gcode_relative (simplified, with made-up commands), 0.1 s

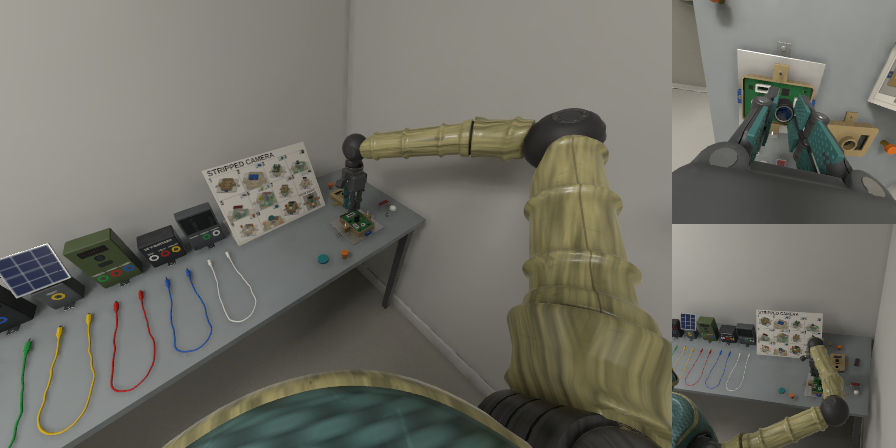R 802 -251 120, 1 0 -100, 97 26 1, 23. Base. Head -14 42. Camera 131 -21 653, 72 -18 -67, -24 -97 0

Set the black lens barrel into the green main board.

G91 G1 X0.7 Y-7.8 Z-4.5 A-0.1 B0.1 C2.3 S12.3
